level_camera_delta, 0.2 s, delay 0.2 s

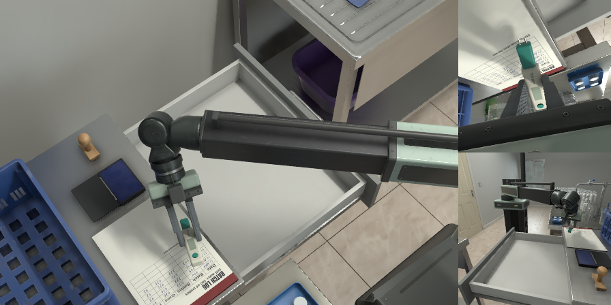R -145 1253 525, 22 72 -66, 95 0 32, 27. Camera 1483, -4 86 51, 100 5 0

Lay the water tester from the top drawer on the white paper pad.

R453540468528509509473
